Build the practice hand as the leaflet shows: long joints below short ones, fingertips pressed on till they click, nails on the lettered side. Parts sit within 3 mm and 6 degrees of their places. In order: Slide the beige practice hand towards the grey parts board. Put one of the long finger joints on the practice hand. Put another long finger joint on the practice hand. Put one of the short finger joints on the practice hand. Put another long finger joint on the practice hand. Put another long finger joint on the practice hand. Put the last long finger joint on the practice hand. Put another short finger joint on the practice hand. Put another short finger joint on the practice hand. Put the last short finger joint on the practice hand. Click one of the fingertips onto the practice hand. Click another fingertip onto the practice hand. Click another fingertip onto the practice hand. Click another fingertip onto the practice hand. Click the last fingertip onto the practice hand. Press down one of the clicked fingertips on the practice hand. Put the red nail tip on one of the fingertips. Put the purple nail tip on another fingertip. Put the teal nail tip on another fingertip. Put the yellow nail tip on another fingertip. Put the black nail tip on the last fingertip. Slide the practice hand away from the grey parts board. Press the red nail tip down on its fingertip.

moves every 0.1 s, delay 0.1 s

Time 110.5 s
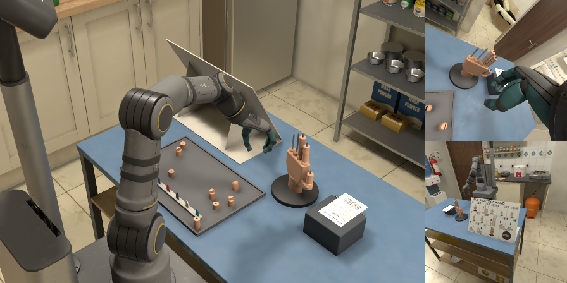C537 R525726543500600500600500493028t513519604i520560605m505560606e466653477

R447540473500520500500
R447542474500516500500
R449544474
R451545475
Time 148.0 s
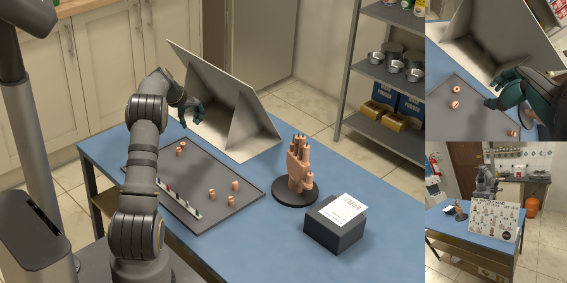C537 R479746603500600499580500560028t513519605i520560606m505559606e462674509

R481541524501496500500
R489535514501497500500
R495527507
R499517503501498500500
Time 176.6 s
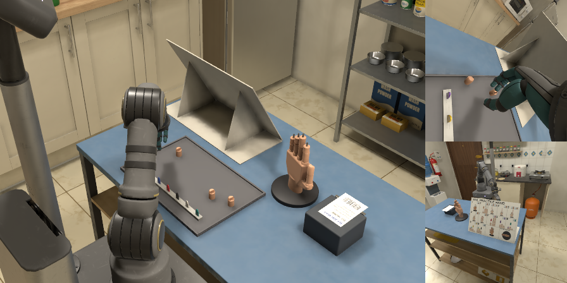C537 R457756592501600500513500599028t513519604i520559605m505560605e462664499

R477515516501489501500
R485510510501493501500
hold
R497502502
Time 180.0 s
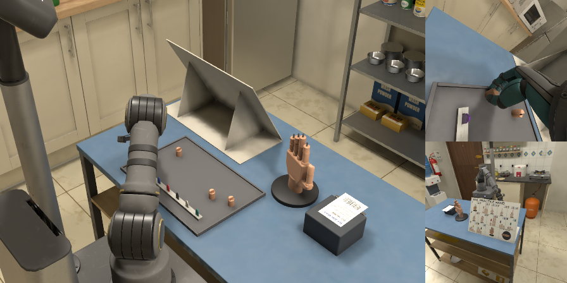C537 R448771600500600500499500600010t513529603i520551605m504553605e461678511

R501473499m500489495
R502467498500501500500
R506464497500504500500
R514464494500508500500
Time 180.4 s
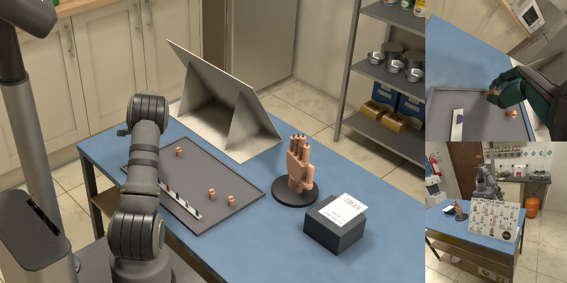C537 R448765600500600500499500600010t513529603i520551605m505553605e463675509

R526462489499513500500
R538460484500517500500
R548458480500521500500
R554459478500523500500
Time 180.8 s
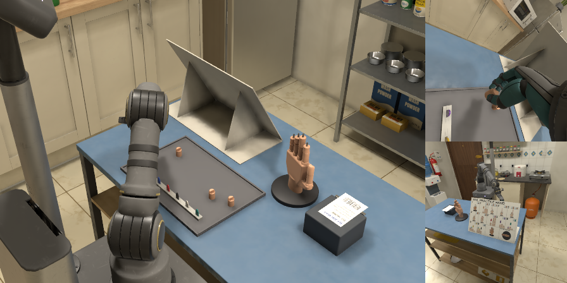C537 R454753597500600500511500599010t513529603i520551605m505553605e463668503

R558460476500524500500e507479471
R560461475499524500500
R562463474499524500500
R563465474500524500500
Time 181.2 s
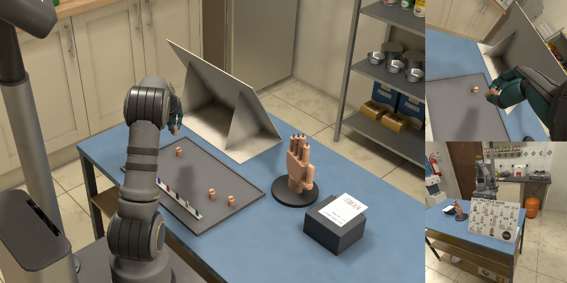C537 R472741590500600500535500594010t513529603i520551605m505553605e465660493

R564467473500524500500
R565469473500525500500
R565470473500525500500
R565472473500524500500
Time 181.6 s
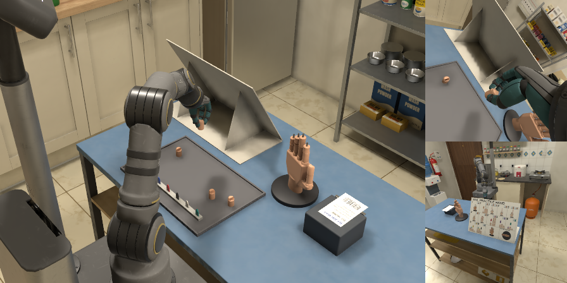C537 R491730582500600500558500581010t513529603i520551605m505553605e466656486

R567473473499524500500
R567475472499524500500
R568477472500524500500
R568480472500525499500
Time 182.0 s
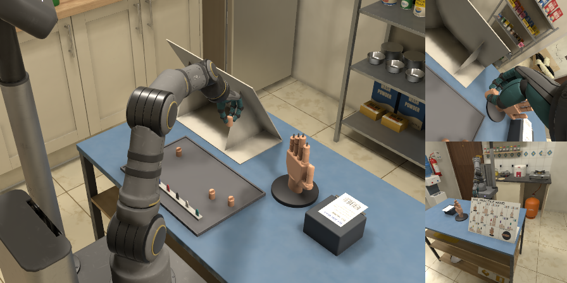C537 R512722574499600500578500563010t513529603i520551605m505553605e469655483

R568482472500525499500
R569484472500524500500
R570487471500524500500
R568491472500523500500
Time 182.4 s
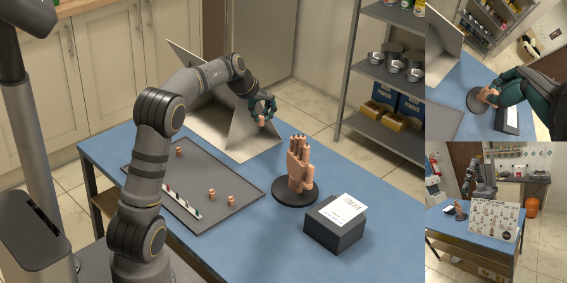C537 R533716565499600500592500540010t513529603i520551605m505553605e473657484

R563495473500522499500
R555500477500519499500
R546506480500516499500
R533510486500512500500
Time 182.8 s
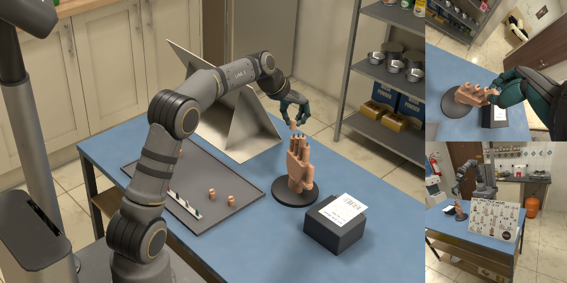C537 R553714557499600500599500517010t513529603i520551605m505553605e479661488

R520511491500508500500
R510509495
R504506498500502499500
hold
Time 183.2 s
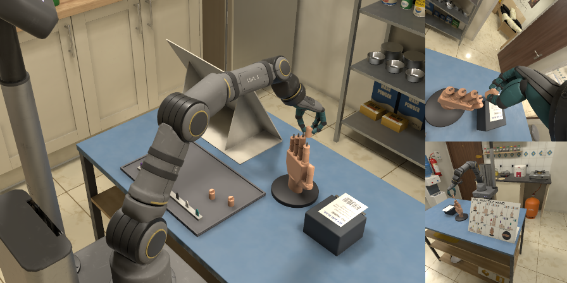C537 R562717553499600500600501506010t513529603i520551605m505553605e483664491

hold
hold
hold
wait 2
R499504499502502498500
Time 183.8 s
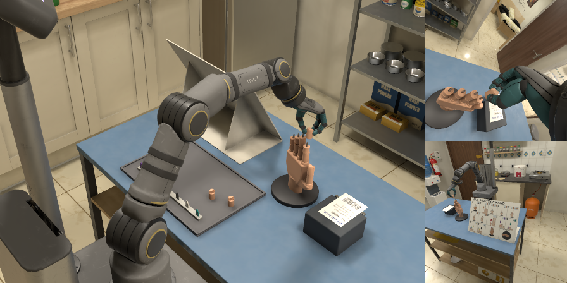C537 R562717553500600500600500506010t513529603i520551605m505553605e483664491

R498509499503504497500
R498511499503504497500
R499510500
R500508500501501499500
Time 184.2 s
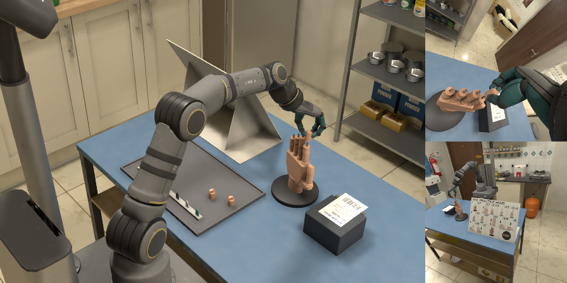C537 R561720553503600503600497502010t513529603i520551605m505553605e482664491

R500507500
R500507499
R500506499
hold
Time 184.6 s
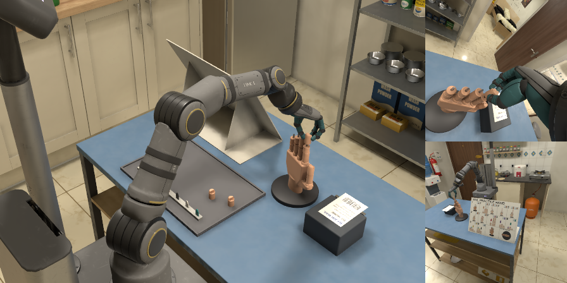C537 R561722553504600503600496502010t513529603i520551605m505553605e481664491

hold
hold
R501504499
R501507499
R501509499
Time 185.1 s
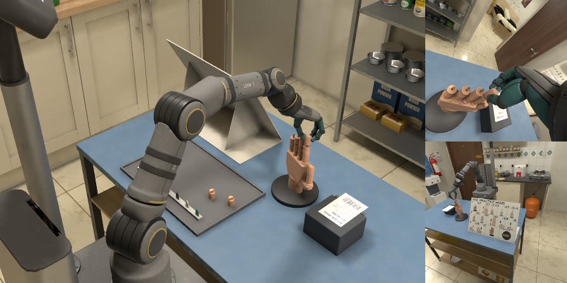C537 R561723553504600503600496502010t513529603i520551605m505553605e481664491

R501511500
R501512500
R501513499
R501512499
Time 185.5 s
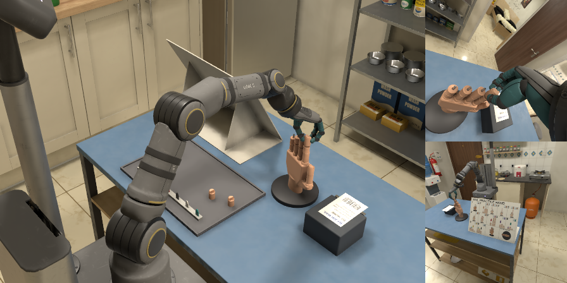C537 R561724554504600504600496502010t513529603i520551605m505552604e481664491

hold
R501506499
R501504499
R501502499
R501500499
hold
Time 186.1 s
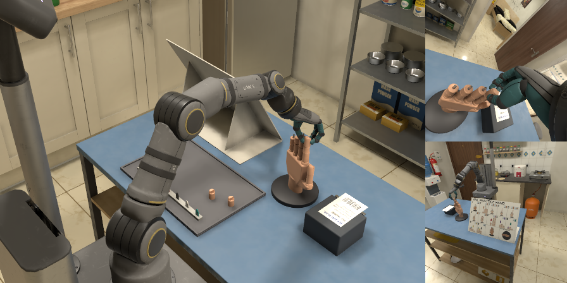C537 R561725554504600504600496502010t513529603i520551605m505552604e481664492

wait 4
R501500499
R501499499
hold
hold
hold
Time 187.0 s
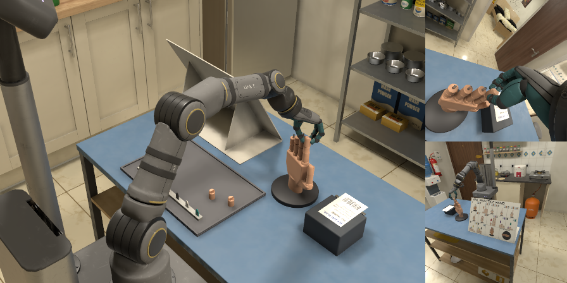C537 R561725554504600503600496502010t513529603i520551605m505552604e481664492

hold
hold
Rt501510497i499494498m500495498
Rt501500500i500499500m500499500
Rt500499500i500501500m500501500
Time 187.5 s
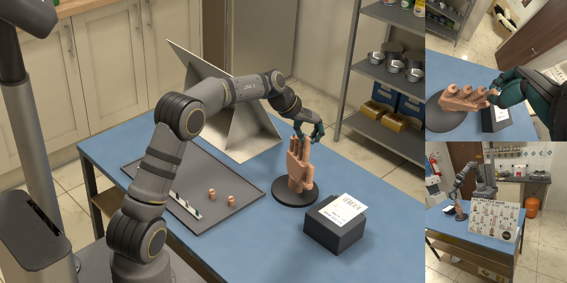C537 R561725553504600503600496502011t513529603i520551605m505553604e481664491

Rt500499500i500502500m500502500
Rt500499500i500502500m500502500
Rt500498500i500503500m500503500
Rt500493500i500506500m500505500
Rm500504500
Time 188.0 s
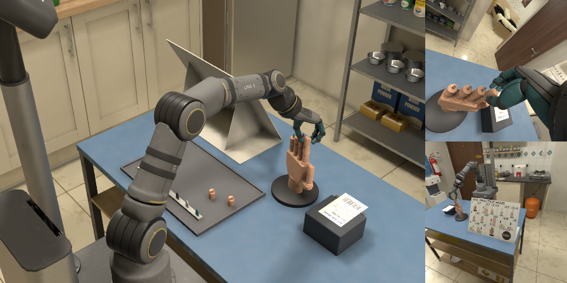C537 R561725553504600503600496502017t513525604i520554605m505556605e481664491

hold
hold
R500497500t500499500
R500493500t500499501
R500484500i500501500
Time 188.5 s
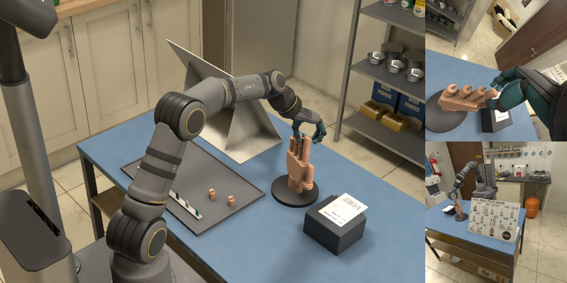C537 R561725553504600503600496502027t513519604i520559605m505559605e481664491

R500474500
R497468501
R491467503
R481474507
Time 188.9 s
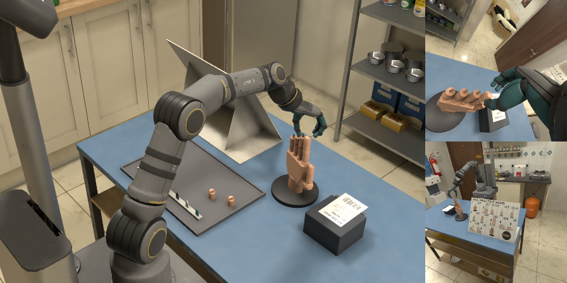C537 R561718554504600503600496502028t513519605i520560605m505559605e481663491

R471486511
R461501515
R452515519
R447527521500501500500
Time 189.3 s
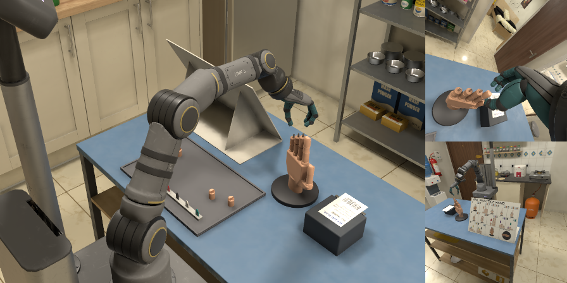C537 R553712557504600503600496502028t513519605i520560605m505559605e477661490

R445534522500502500500
R445538522500505501500
R445541522499509501500
R445543522499512502500
